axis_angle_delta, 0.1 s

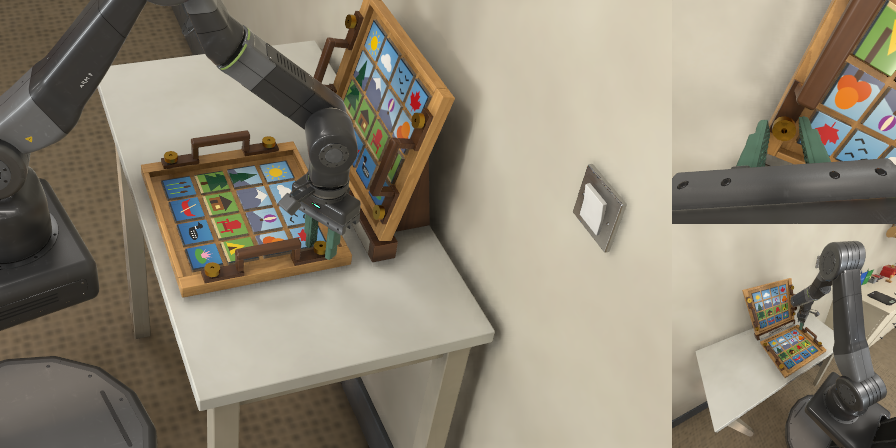R 512 -273 872, 0 0 -100, -34 94 0, 33. Base. Camera -175 -1270 2019, 43 60 -67, 85 -52 8

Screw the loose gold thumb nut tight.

position: 0.0 0.0 0.1; rotation: 0.00 0.00 1.00 17.0; gripper: 4.0
base: 0.0 0.0 0.0
